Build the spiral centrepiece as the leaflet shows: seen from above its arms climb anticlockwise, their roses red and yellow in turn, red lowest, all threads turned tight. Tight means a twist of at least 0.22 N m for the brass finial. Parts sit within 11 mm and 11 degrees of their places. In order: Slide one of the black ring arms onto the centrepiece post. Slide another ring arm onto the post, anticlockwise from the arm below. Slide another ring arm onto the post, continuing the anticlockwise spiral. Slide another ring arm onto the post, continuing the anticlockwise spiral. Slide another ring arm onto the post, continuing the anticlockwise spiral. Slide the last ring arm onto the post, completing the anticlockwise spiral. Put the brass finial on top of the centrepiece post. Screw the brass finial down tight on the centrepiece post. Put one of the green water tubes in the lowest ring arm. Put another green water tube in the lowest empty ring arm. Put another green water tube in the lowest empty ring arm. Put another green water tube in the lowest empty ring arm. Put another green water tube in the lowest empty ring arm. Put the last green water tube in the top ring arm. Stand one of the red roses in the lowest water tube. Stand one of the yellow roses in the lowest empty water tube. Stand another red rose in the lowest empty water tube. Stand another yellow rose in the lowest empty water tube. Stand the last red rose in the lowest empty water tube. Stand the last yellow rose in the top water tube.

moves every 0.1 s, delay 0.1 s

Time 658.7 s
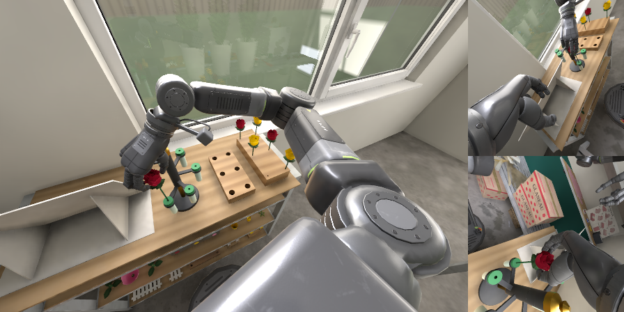C547 R448586309477596515443500418040t515519624i523573625m506574625r490541561l478540555e540558348 L393548252500600500484500401047t515484624i524423625m506422625r490460566l479461559e378546168 E465547

R503523500
R501523500e503510499
R501523500e503509499
R501520500e503508499
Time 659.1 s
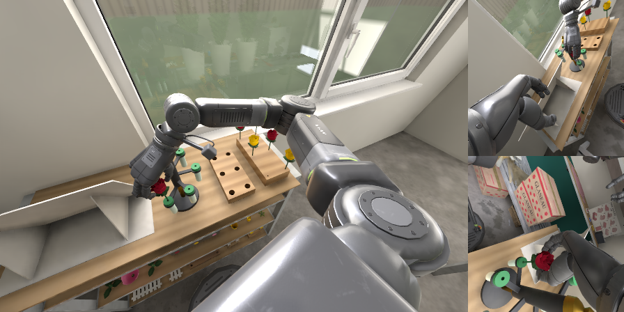C547 R448595309476596516443499418040t515519624i523573625m506574625r490541561l478540555e543563347 L393548252500600500484500401047t515484624i524423625m506422625r490460566l479461559e378546168 E465547

R502514500t501503500
R502506500
hold
hold
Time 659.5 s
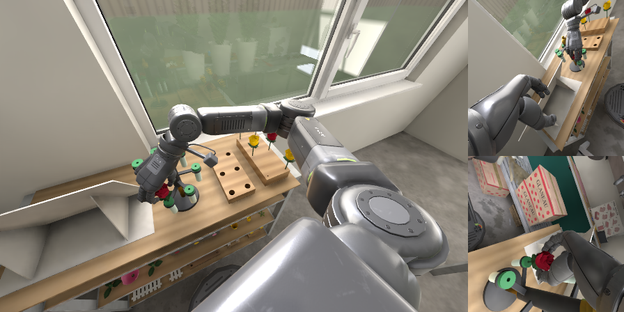C547 R448601309475596516444499417040t515518624i523573625m506574625r490541561l478540555e544565347 L393548252500600500484500401047t515484624i524423625m506422625r490460566l479461559e378546168 E465547

hold
Rt500502500i500499500m500499500
Rt499500500i500499500m500499500
Rt500499500i500501500m500501500
Rt500498500i500502500m500502500
Rt501498500i500503500m500503500
